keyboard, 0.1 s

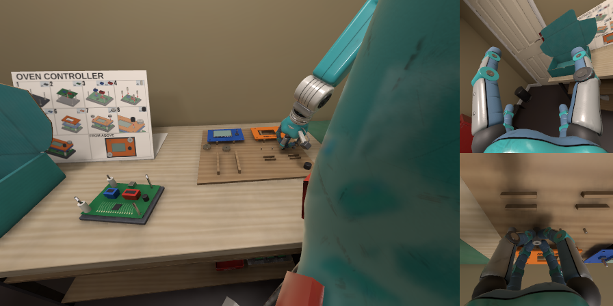R 205 308 483, -4 93 35, -76 -26 60, 12, tips 0 -11 124, 13 0 123, 0 14 124, -13 0 125. L -453 -24 -266, -60 7 80, 78 -17 60, 126, tips 0 73 123, 73 0 123, 0 -73 123, -73 0 123. Base. Head -55 36. Camera 344, 0 59 81, 100 0 0

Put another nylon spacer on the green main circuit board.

R> x12 thumb 0 3 -1 index -1 0 -1 middle 0 -4 -1 ring 4 0 -1
